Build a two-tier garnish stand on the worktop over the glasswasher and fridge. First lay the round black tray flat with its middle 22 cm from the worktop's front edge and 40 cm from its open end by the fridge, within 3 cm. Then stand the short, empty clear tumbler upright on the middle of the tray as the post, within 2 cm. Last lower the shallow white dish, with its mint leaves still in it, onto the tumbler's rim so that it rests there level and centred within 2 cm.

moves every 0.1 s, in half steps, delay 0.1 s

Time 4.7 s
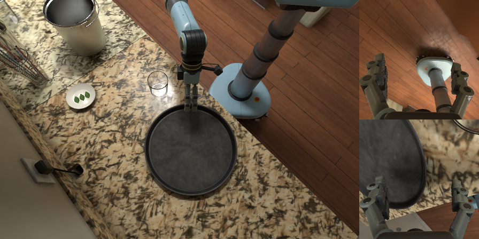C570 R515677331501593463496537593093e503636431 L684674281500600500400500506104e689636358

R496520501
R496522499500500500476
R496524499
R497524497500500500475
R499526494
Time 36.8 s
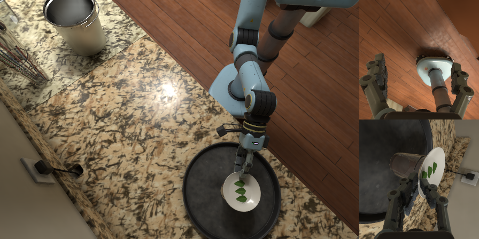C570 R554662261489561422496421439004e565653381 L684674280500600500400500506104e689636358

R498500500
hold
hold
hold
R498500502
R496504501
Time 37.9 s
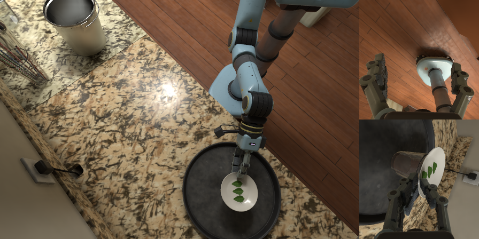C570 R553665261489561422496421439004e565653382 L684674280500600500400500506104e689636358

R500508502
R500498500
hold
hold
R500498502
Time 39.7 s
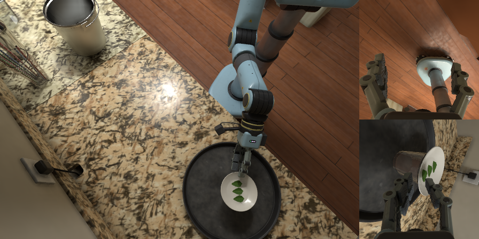C570 R554662265489561422496421438031e565656385 L684674280500600500400500506104e689636358

R510446555
R508452545500500500528
R507454540
R506456538500500500532
R506456538
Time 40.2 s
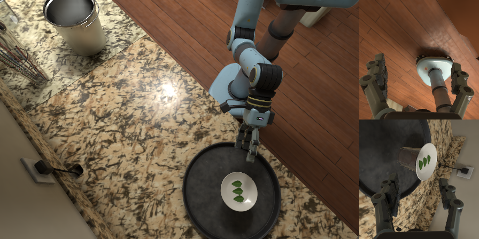C570 R556649277489561422496421439083e565659389 L684674280500600500400500506104e689636358

R505460534500500500514
R504468528
R504478518
R502488510
hold
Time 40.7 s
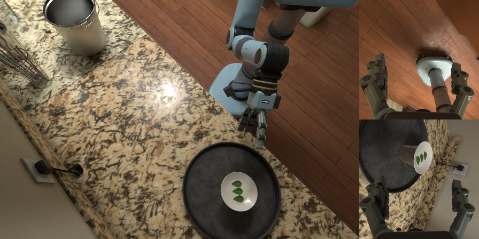C570 R557642284489561422496421439103e565659390 L684674280500600500400500506104e689636358

hold
hold
hold
hold
hold
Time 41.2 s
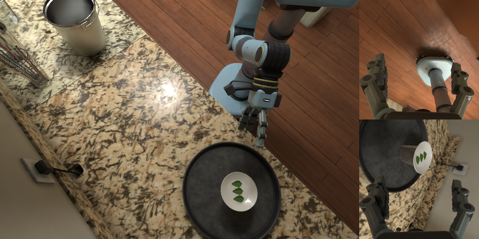C570 R557642284489561422496421439103e565659390 L684674280500600500400500506104e689636358

hold
hold
hold
hold
hold
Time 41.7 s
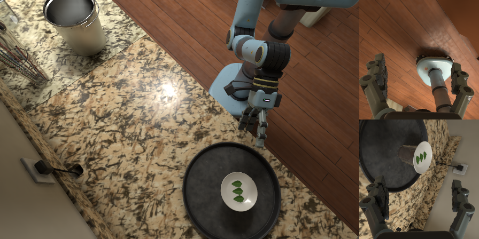C570 R557642284489561422496421439104e565659390 L684674280500600500400500506104e689636358

done
